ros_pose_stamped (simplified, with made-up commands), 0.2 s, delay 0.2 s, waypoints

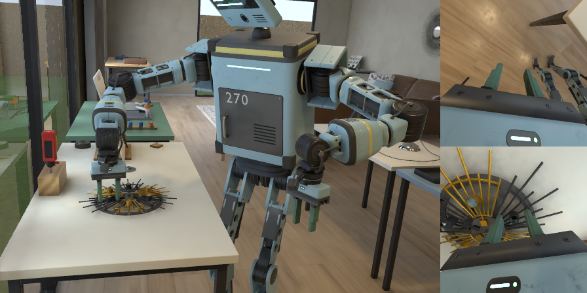R 493 -303 34, 0 1 -100, 80 -60 0, 45. L 418 363 112, 0 1 -100, -36 -93 0, 45. Base. Camera 1413 693 598, -82 -50 -27, -53 84 5
right_pose: {position: {x: 0.4933, y: -0.3026, z: 0.0336}, orientation: {x: -0.895, y: -0.445, z: -0.003, w: 0.004}}
right_gripper: {position: 0.0451}
left_pose: {position: {x: 0.4181, y: 0.3632, z: 0.1117}, orientation: {x: -0.983, y: 0.182, z: 0.001, w: 0.003}}
left_gripper: {position: 0.0453}
base: {forward: 0.0000, left: 0.0000, turn_left: 0.000}

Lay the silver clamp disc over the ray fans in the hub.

right_pose: {position: {x: 0.4557, y: -0.3290, z: 0.0815}, orientation: {x: -0.895, y: -0.445, z: -0.003, w: 0.004}}
right_gripper: {position: 0.0454}
left_pose: {position: {x: 0.4183, y: 0.3631, z: 0.1115}, orientation: {x: -0.983, y: 0.182, z: 0.001, w: 0.003}}
base: {forward: 0.0000, left: -0.0001, turn_left: 0.000}
